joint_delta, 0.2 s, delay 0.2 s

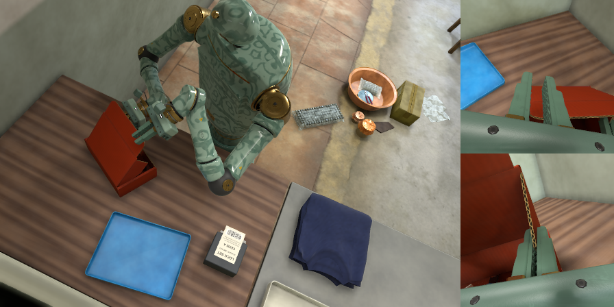R joints 43 30 -68 119 -17 -92 108, 553 -112 129, 100 -4 -3, -4 -100 -5, 3. L joints 77 22 -45 128 88 -147 110, 538 99 316, 83 -11 -54, -15 -99 -4, 14. Torso joints 261. Base. Camera 746 609 1226, -41 -30 -86, -80 58 18

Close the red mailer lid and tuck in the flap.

R499498503501511493493503 L640419414339637592467494 B500500500
